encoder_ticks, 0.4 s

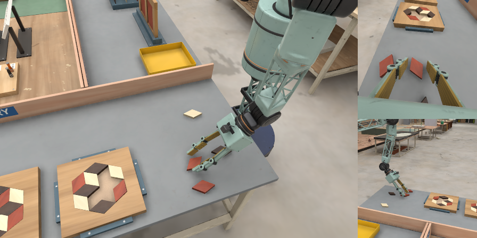R joints 42 72 123 43 -54 15, 421 -603 38, -6 -69 -72, -100 9 0, 70. Torso joints 345. Base. Camera 892 -891 928, -60 25 -76, 34 94 5
2526,2871,3445,2538,1433,2217,70,345,0,0,2048

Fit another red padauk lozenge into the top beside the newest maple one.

2526,2871,3446,2538,1433,2218,20,345,0,0,2048
